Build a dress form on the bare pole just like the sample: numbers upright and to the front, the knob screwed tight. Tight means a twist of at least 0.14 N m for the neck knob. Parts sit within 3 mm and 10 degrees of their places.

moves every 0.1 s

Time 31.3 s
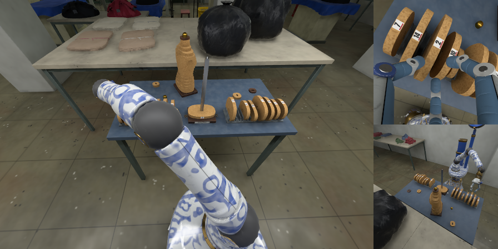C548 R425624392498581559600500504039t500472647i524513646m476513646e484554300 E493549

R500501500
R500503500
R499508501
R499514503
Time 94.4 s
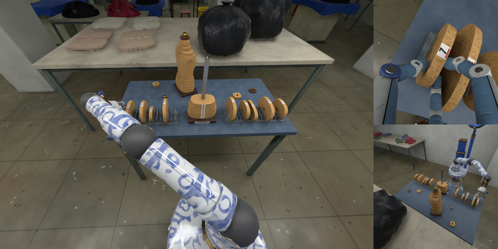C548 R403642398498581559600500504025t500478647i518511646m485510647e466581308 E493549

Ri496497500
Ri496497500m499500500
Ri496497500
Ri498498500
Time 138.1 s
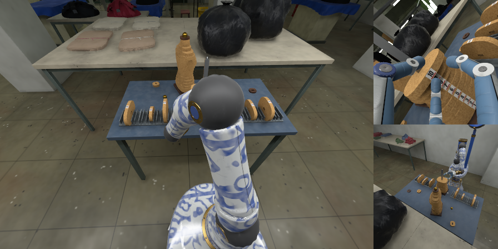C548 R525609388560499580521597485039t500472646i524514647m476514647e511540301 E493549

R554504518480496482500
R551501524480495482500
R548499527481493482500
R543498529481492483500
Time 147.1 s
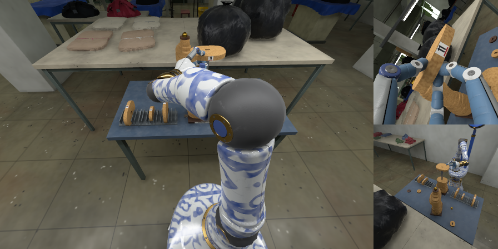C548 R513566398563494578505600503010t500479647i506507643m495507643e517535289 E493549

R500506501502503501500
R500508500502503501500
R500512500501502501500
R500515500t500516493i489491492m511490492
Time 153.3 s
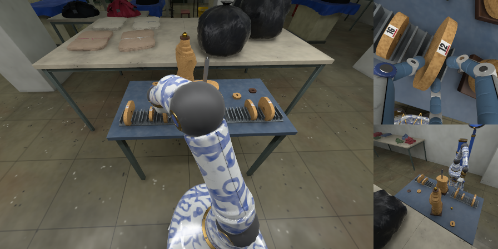C548 R468635399498581559600500504038t500473647i523513646m476513647e502543300 E493549

Rt500505500i496498500m506497499
Rt500505500i495497500m506497499
Rt500505500i495497500m505497500
Rt500506500i495497500m505497500
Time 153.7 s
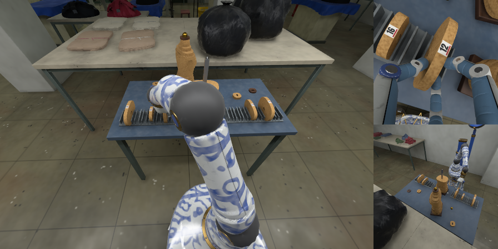C548 R468635399498581559600500504026t500479647i519511647m483510647e502543300 E493549

Rt500500499i495497500m499500500
Ri494496499
Ri494496499
Rt500502499i498498499m502498499
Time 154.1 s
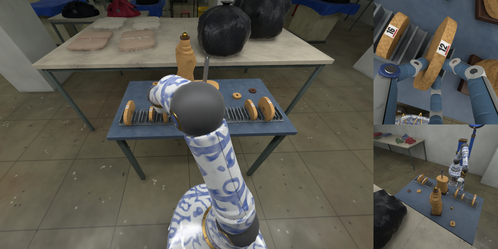C548 R468635399498581559600500504024t500477647i514509647m483510647e502543300 E493549

Rt500510497i492494495m511493495
Rt500517493i484489489m520488489
Rt500521489i479485484m522486485
R500498500t500521489i484485487m515487489
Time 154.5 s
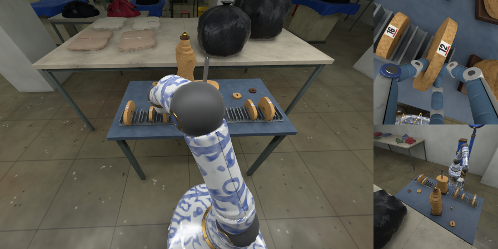C548 R468635399498581559600500504011t500479646i506508643m494508643e502543300 E493549

R500493500t500522489i488486490m510487492
R501485500t500520490i489485490m509487492
R501475502500501502500m509486492
R502468507500501504500i490484490m508486492
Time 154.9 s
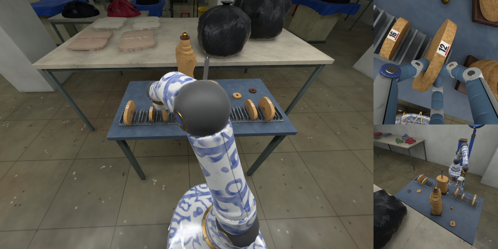C548 R468628399497581559600501504011t500479646i506508643m494507643e505541298 E493549

R502469519502500509500
R503476532504500515500t500521490i491483491m508485493
R504487543506501521500
R504496550507502525500t500522489i492483491m507485493
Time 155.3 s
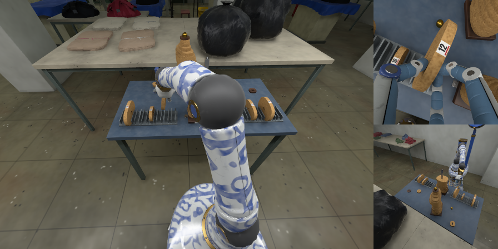C548 R468618412482576563598522503011t500479647i506507644m494507643e512541304 E493549

R505500550509504526500
R507499544511505526500i493483491m505485493
R510494532512507524500
R513486521513509523500
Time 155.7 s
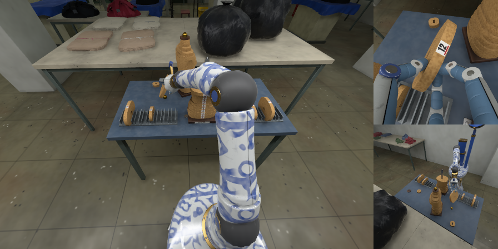C548 R471617431463555575584555500010t500478647i506506644m494506643e524547317 E493549

R513477506514512522500t500523488i494483492m504485494e524498499
R514468495514514520500
R514462486513516518500i495483492m503485494
R517458482513518516500
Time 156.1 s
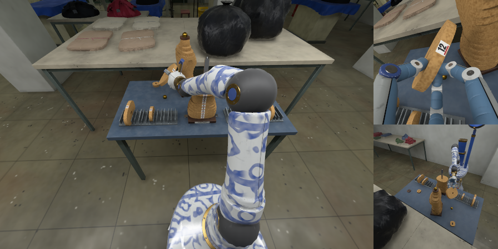C548 R477603431468528590563577498010t500478647i506506644m494506643e529543312 E493549

R518456478513519515500t500524487i496483493m502484494
R519456477513519515500
R520458477513520514500
R520459477512521513500
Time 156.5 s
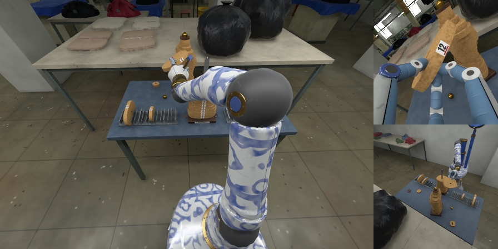C548 R486583422492505600544590499011t500478647i506506644m493506643e526537299 E493549

R522462476511522513500
R524466476510523514500m501484495
R526471476509523513500
R528476476508523513500
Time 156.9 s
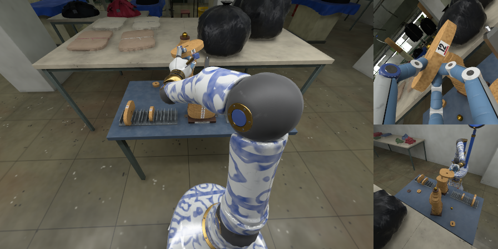C548 R498567411525492597526597501011t500478647i506506644m493506643e524534291 E493549

R528481477506524513500
R526487478505524513500
R520498482504520511500
R514507487502515508500
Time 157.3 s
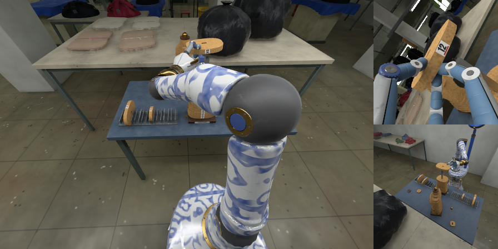C548 R510562401556492583509600504011t500478647i506506644m493506643e523535291 E493549

R507510494501508504500
R502510498
R501506500500501501500
hold
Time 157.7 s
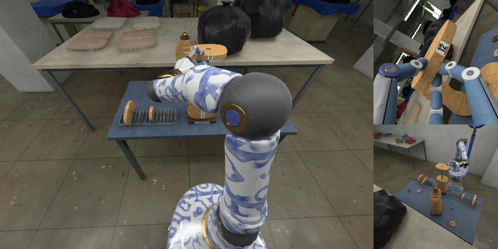C548 R513566399562494579505600504011t500478647i506506644m493506643e522535293 E493549

hold
R499501500
R499502499
R500505499499499500500
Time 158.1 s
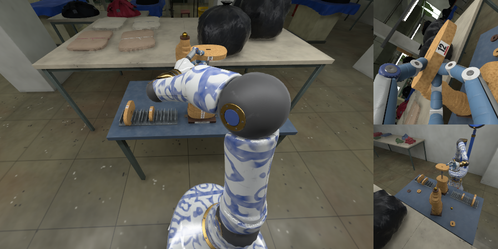C548 R512567399562494578504600504011t500478647i506506644m493506643e522535293 E493549

R501507499
R500510499499499500500
R500514500t500520490i495491495m503492496
R500517500t500507497i499496499m500496499
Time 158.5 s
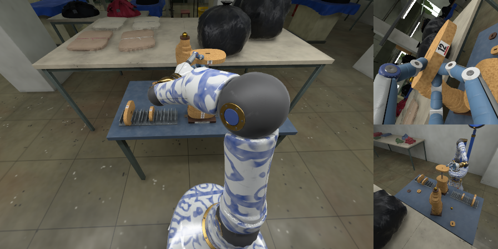C548 R512571399561495579504600502011t500478647i506506644m493506643e521536294 E493549

R500521501t500499500i501500500m499500500
R500530500t500498500i502500500m499500500
R500540500t500499500m498501500
R500543501t500499500i503501500m498501500
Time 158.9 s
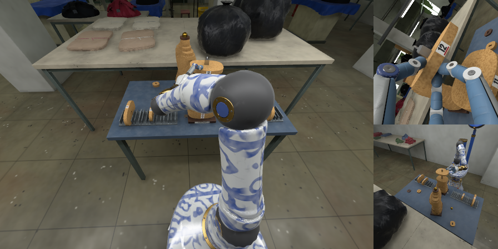C548 R512584399561495579505600503015t500475647i507507644m492507644e519538301 E493549

R500540501t500495500i508503501m492504501
R500529500t500492499i516507502m487506502
R500517499499501500500t500495499m488505502
R500507500t500500499i509504502m492503502
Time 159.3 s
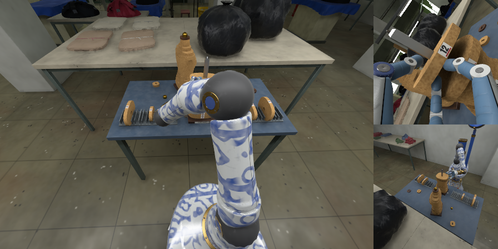C548 R512597398561495579505600502036t500468647i520513645m481512645e517543308 E493549

Rt500504500i504501501
Rm497502501
Rm497503501
R500500499m496503501
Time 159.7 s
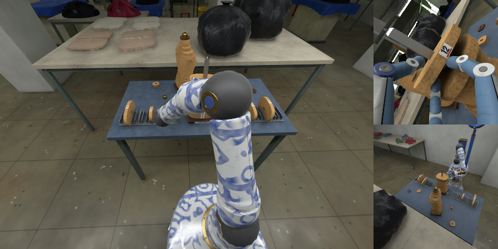C548 R512597399561496579505600502038t500472647i523514646m477512646e516543309 E493549

R499500495
R497500490
R495500482
R496500476499500499500
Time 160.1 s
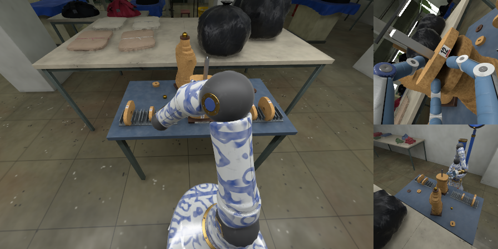C548 R511598393561496579505600502041t500472647i523514646m474515647e516542306 E493549

R508502475494499497500m501500500
R523505479488499495500m502499500
R541509488483499492500
R554513499480498489500
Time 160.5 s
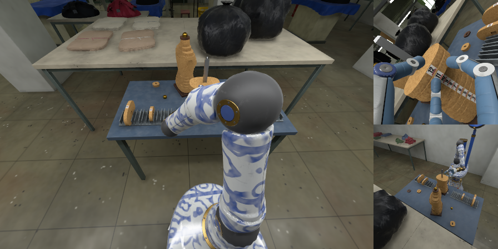C548 R524601386559505581515597483039t500472647i523514646m476514647e521536296 E493549

R559516510479498488500
R558517517480497488500
R555518524480495488500
R554518529480493488500
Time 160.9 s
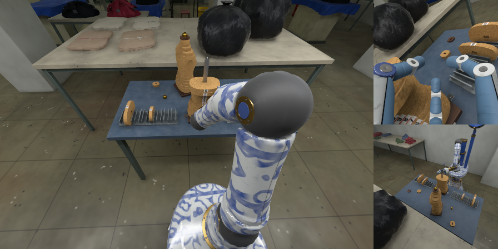C548 R549609394557519580534583456039t500472647i524514646m476514647e528535293 E493549

R552519533481491488500
R550519535481489487500
R548519537481488487500
R548519538481486487500
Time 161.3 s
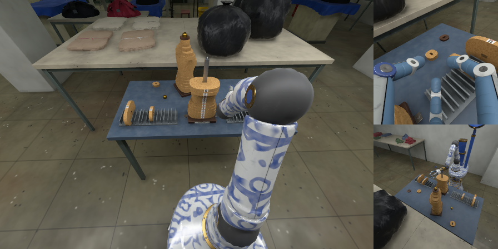C548 R570619410549533581556559442039t500472647i524514646m476514647e535538301 E493549

R548520537481484487500
R548519534482483487500
R547515529482482488500
R545511521482481489500
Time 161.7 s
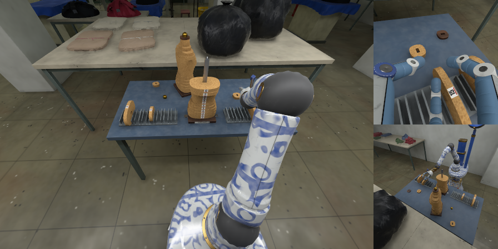C548 R589627424535548580579531447039t500472647i524514646m476514647e546545312 E493549

R542504509481481490500
R539498498481482491500
R535491484481481493500
R533486472481480494500
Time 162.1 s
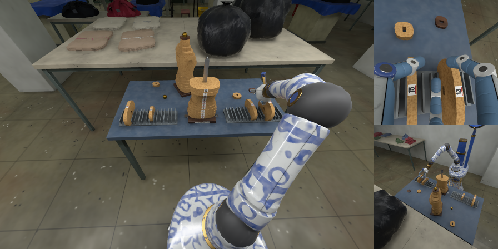C548 R605626420521567571594507466039t500472647i524514646m476514647e564549308 E493549

R533484463483478495500
R532486460485477497500
R529492463489479500500
R523500471492482502500
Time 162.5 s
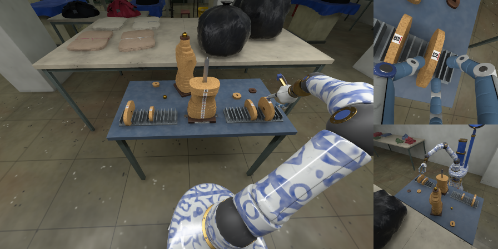C548 R617622404503579561600499496039t500472647i524514646m476514647e579551295 E493549

R514506484496489502500
R506508496499495501500
R501505501
hold
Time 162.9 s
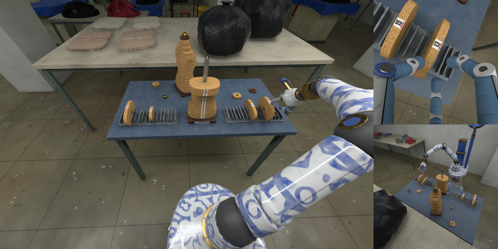C548 R620625401498581559600500504039t500472647i524514646m476514647e585555293 E493549

hold
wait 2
R499505501
R498510503499500501500
R499514504
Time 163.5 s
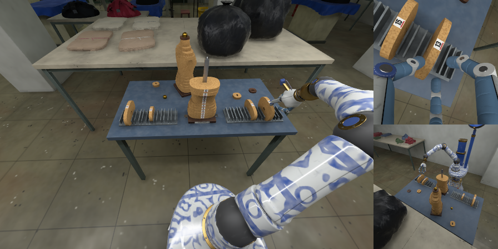C548 R619627402497581558600500504039t500472647i524514646m476514647e585556294 E493549

R500516504500500500500
R500517504
R500516504
R500514503
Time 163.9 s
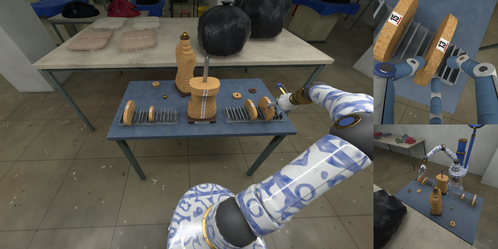C548 R619634403497581558600501504039t500472647i524514646m476514647e587559297 E493549

R500510502
R500505501
hold
hold
R500500500t500505500i496497500m505497500
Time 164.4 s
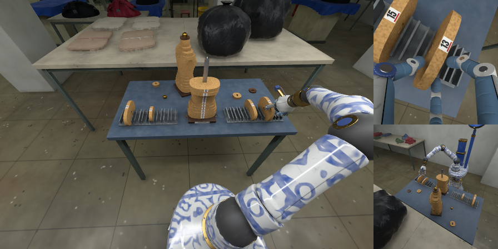C548 R619637404497581558600500504039t500472647i524514646m476514647e588560297 E493549

hold
Rt500505500m505497500
Rt500505500i496498500m505497500
Rt500505500i496498500m505497500
